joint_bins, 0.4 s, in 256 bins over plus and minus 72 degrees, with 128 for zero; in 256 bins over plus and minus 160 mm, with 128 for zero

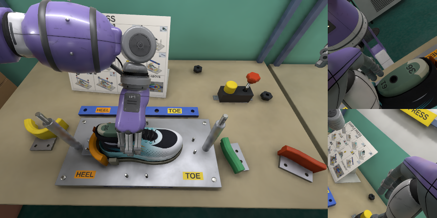R joints 128 111 -81 133 114 -51 -15, 372 -308 315, 28 20 -94, 77 54 34, 37, tips 15 21 124, 21 72 125, 4 73 125, -13 73 121. L joints 119 29 -105 105 122 -92 -109, 347 90 123, 0 7 -100, 100 -5 0, 82, tips 15 2 124, 21 -95 126, 4 -95 125, -13 -95 121. Torso joints 422. Base. Head 0 54. Camera 162 0 493, 58 0 -81, 0 -100 0

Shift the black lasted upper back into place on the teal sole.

128 128 128 128 128 128 128 97 128 128 128 128 128 128 128 128 128 128 128 128 122 126 125 124 122 131 126 218 128 128 128 128 128 128 128 128 128 128 128 128 128 128 128 128 128 128
